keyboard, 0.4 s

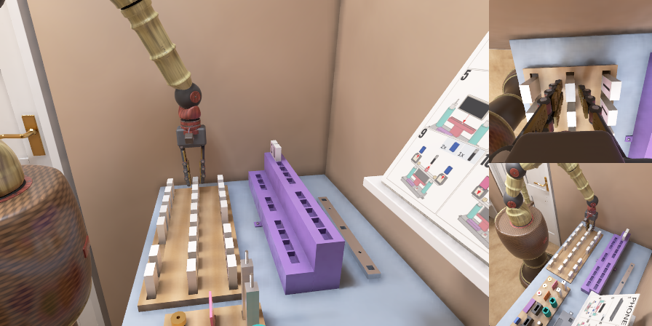R -176 429 926, 0 100 0, 99 0 13, 31. Base. Camera 1303, -1 38 93, 100 2 0

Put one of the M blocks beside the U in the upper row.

> f7 x18
